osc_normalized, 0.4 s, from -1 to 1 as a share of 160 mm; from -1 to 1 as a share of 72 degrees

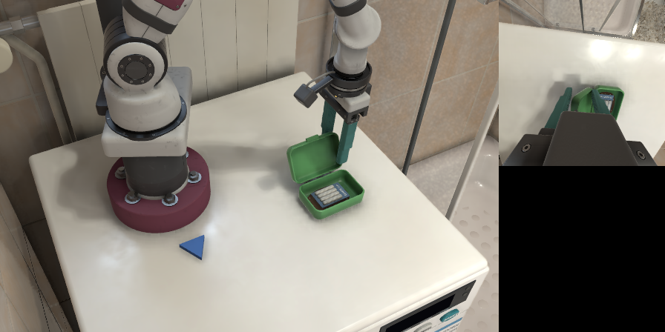R 300 55 53, -2 3 -100, 46 -89 -4, 39. Camera 147 -634 710, 1 70 -71, 100 -1 -1

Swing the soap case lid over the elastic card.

[0.030, -0.053, 0.035, 0.167, 0.079, -0.005, 0.30]
